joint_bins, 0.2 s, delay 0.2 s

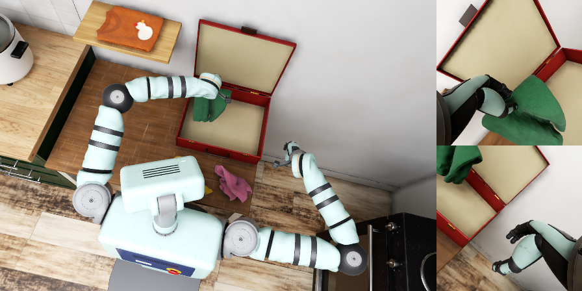R joints 118 115 -101 133 -118 70 -153, 426 -355 1043, 0 0 -100, 100 0 0, 52, tips 13 7 105, 18 72 105, 3 72 105. L joints 120 33 -91 77 101 -82 98, 612 -21 1066, 4 0 -100, -100 0 -4, 1, tips 13 -34 103, 19 -48 106, 4 -49 105. Torso joints 211. Base. Camera -37 -70 2036, 40 -2 -92, 23 -97 12

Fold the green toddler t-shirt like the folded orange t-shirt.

128 128 128 128 128 128 128 167 128 128 128 128 128 128 128 128 128 127 129 124 136 104 133 142 0 128 128 128 128 128 128 128 128 128 128 128 128 128
